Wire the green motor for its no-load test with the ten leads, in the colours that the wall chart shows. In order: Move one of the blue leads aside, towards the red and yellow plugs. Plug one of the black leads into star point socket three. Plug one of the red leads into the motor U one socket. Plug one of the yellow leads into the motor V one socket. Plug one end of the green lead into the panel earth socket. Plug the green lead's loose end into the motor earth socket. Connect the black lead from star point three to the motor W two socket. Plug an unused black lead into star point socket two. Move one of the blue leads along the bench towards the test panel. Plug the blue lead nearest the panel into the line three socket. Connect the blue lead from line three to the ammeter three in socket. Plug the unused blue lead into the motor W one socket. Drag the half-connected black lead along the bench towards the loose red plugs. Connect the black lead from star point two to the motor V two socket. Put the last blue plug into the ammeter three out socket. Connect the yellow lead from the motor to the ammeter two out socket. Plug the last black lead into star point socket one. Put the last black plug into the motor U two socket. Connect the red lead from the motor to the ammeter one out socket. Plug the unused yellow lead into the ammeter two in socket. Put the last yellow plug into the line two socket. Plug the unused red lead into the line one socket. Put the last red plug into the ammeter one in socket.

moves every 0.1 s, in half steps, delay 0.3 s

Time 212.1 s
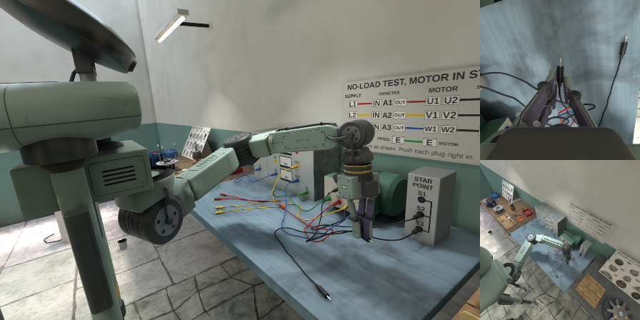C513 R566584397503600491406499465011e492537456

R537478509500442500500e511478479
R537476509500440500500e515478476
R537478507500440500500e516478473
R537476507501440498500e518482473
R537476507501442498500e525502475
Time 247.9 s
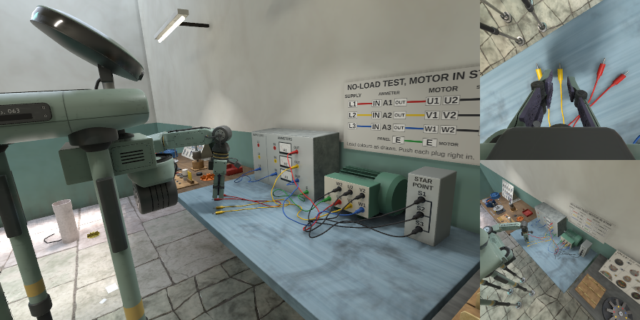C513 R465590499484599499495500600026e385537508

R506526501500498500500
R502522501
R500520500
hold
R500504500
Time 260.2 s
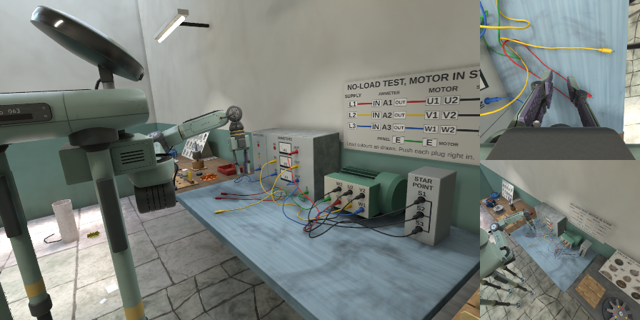C513 R491572514505599484404500471026e401536514

R472514470500558500500e485488491
R470512470500556502500e489500497
R470514468500558500500e484498494
R472514470500558500500e483486490
R472514470500556500500e488500495
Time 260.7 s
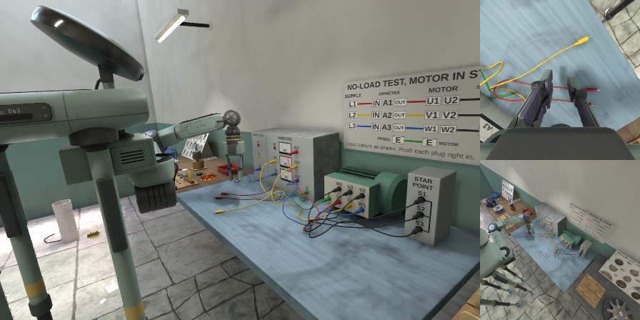C513 R483576506496599484403500525026e396534512

R470514468500558500500e486498493
R470514468500558500500e481488488
R470512468500558502500e486500495
R472512472499552502500e490518502
R475514473498548500500e490522502
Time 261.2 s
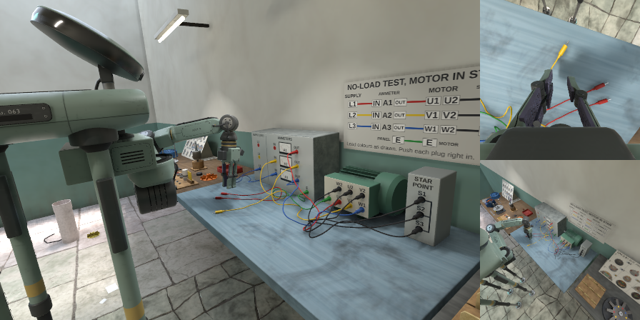C513 R474580498489599489430500572026e392533510

R478518477500538500500e488520501
R477524483500526500500e482504492
R481528490498514500500e478486485
R486526495e483488488
R493516498500500500500
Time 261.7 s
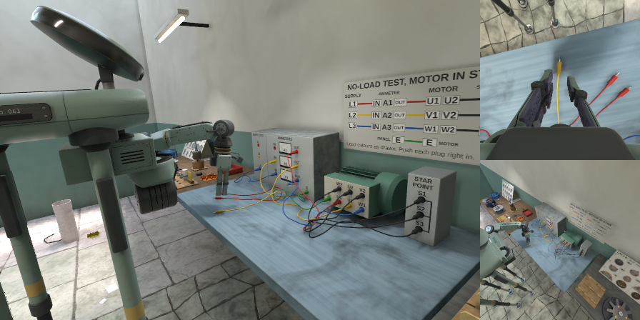C513 R468583490485599495468500595026e389536510

hold
hold
hold
R507516502
R516534504500498500500
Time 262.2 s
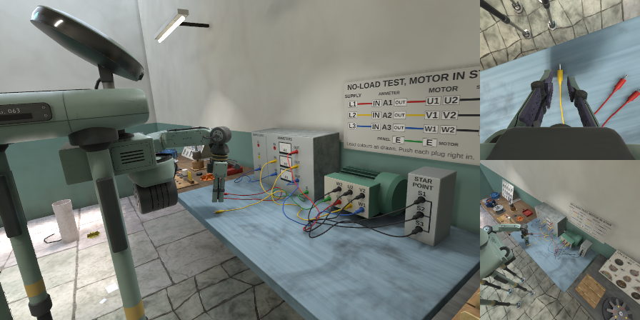C513 R464589488484599496477500597026e385535507

R517542504
R516542504500498500500e517512510
R511536502
R506526501
R502520500
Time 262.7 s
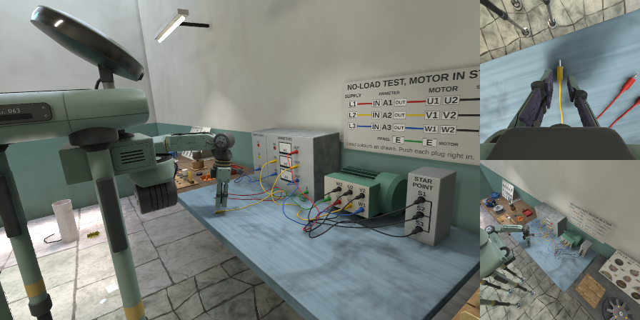C513 R467596489484599496476500597026e388538510

R500518500
R500512500
hold
R500504502500500500474
hold
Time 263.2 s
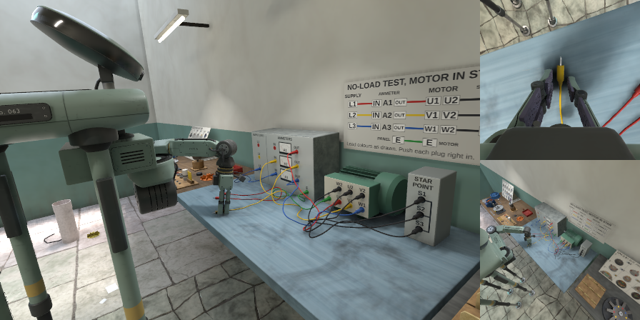C513 R468602489484599496475500597026e390541511

hold
R500504502
hold
hold
hold
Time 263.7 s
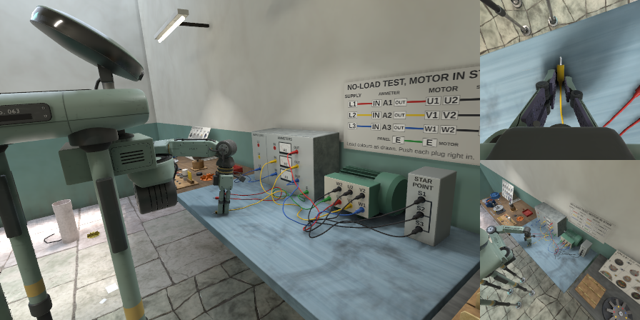C513 R468602489484599495475501597015e389541511

hold
hold
hold
R502492508500492500500
R503480514500484500500
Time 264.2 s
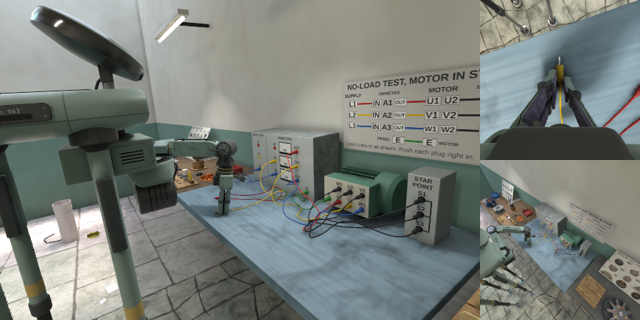C513 R468603489484599495475500597011e390541511

R507466519500478500500e499478494
R508458523500474500500e500470492
R508460523500474500500e500472492
R507468519500478500500
R505476513500482502500
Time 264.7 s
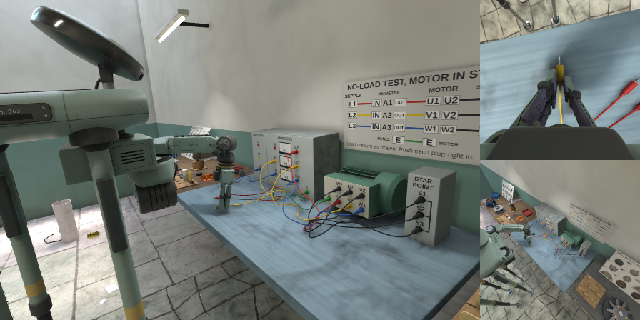C513 R469597493485599494463500593011e389539511

R502484508500488500500
R501492504
R500498502
hold
hold
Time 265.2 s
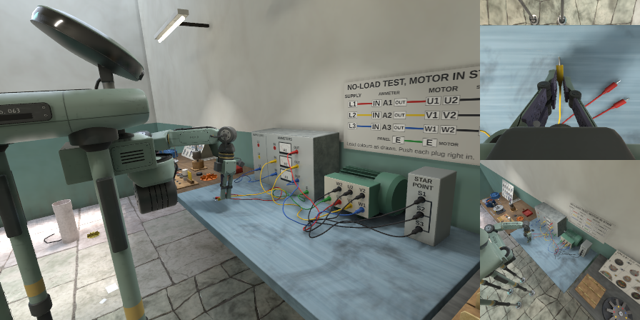C513 R471590496486599491448501585011e389534509

R502496508500490500500
R507494519500476500500
R512490530500464500500e503484495
R513486538502454500500e504478493
R514482542502448500500e502480493
R513482546500444500500e502480493
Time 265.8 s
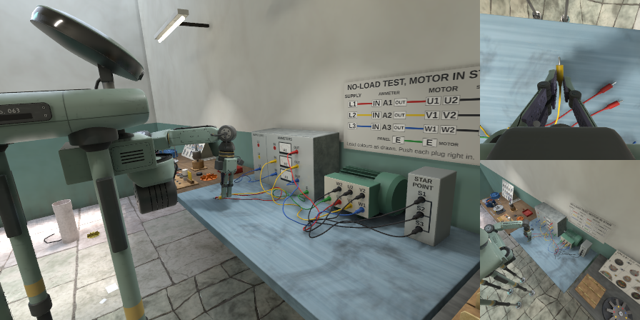C513 R472589499487599489438501578011e389533509

R515484546500444500500e505482495
R515484546500444500500e505482495
R515482546502444500500e507500502
R515482546502444500500e506514509
R515484546500444500500
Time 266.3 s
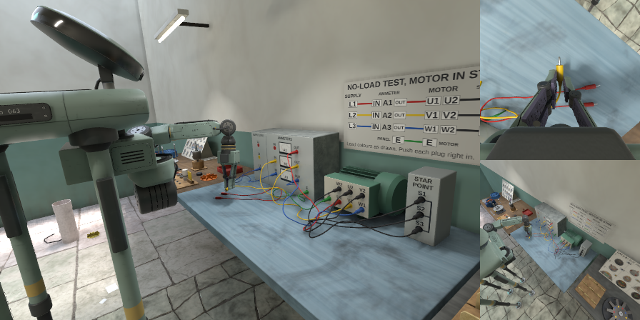C513 R476585511494599484407500538011e390528507

R515484546500444500500
R515482544502444500500e509498502
R515482544502444500500e510506506
R515484544500444500500
R517482545500442500500
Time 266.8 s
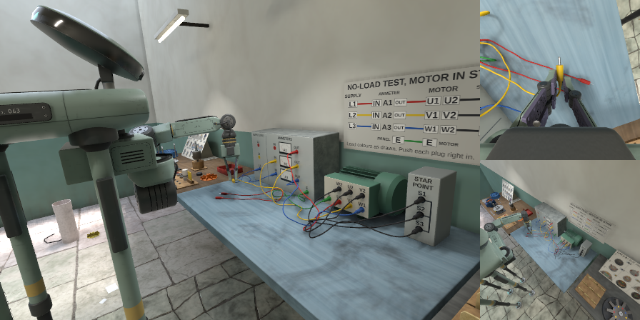C513 R480580523502599483400500490011e392528508

R517482545502442500500e513494503
R515482546502442500500e514504507
R515484544500444500500
R517484543500444500500
R517482543502444501500e518502508
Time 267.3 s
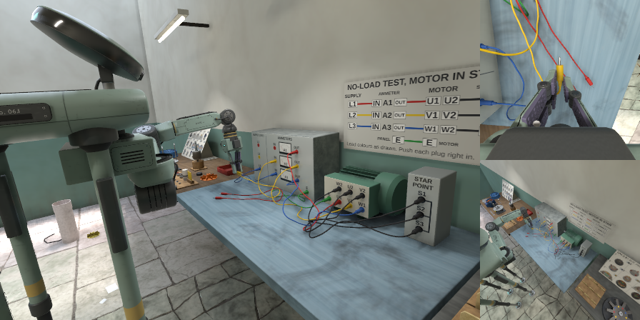C513 R484575536510599487423500436011e395528509

R515482544502444501500
R515484544500444500500
R515482544500444500500e524496504
R517482543502444500500e525504508
R517484545502442500500
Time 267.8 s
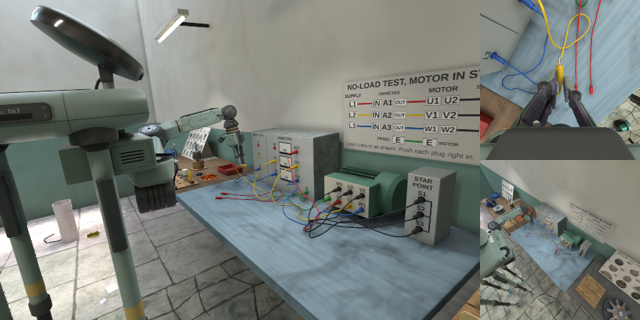C513 R488571547515599494462500408011e400528511

R519484545502442500500
R517482543502444500500
R516484539502450500500e534498506
R515490535500456500500e535506508
R523506534500466500500
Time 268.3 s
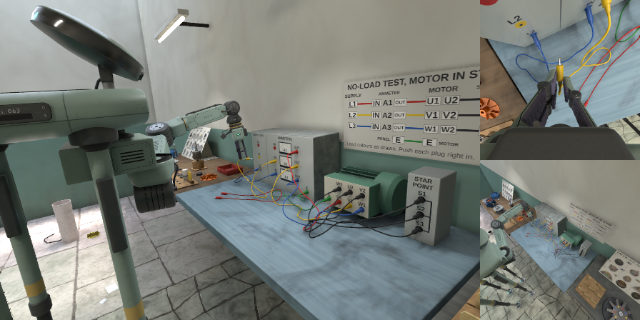C513 R493566559516599502515499401011e408527513

R528520530502480500500
R526524522502490500500
R520522514
R512512505
hold
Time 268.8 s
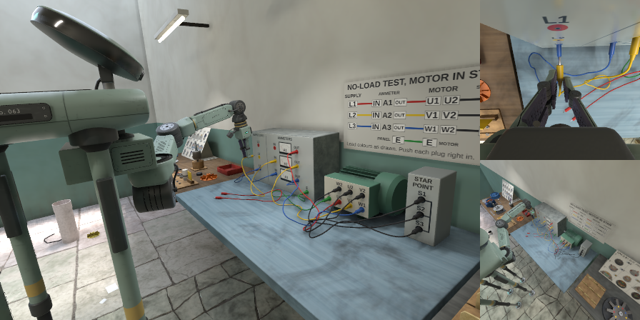C513 R499566570514599508550500413011e418528515

hold
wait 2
R505502503
R510504506500498500500
R510504506
R510502506
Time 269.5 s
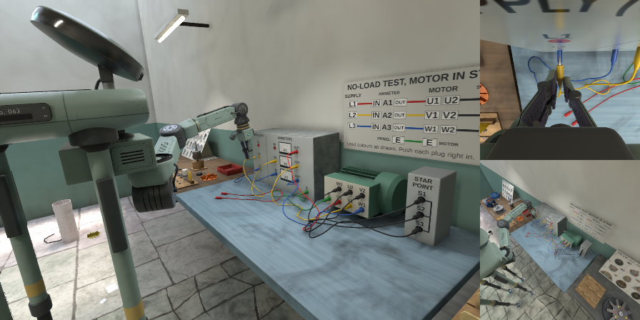C513 R501569571514599508551500414011e421529515

R510500508
R513500509
R516500508
R517500510502498500500
R519500512
